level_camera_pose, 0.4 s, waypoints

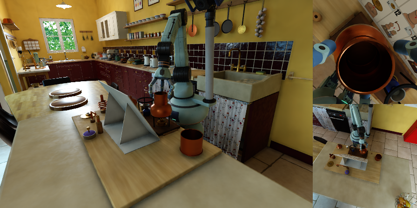R 14 266 866, -13 95 -28, -83 5 56, 88, tips 0 -52 146, 45 26 146, -45 26 147. Base. Camera 477, -1 34 94, 100 4 0
R503566466487595472417505556088t500500500i500500500m500500500 B500500500

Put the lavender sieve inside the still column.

R503558467487595472417505556089t500499500
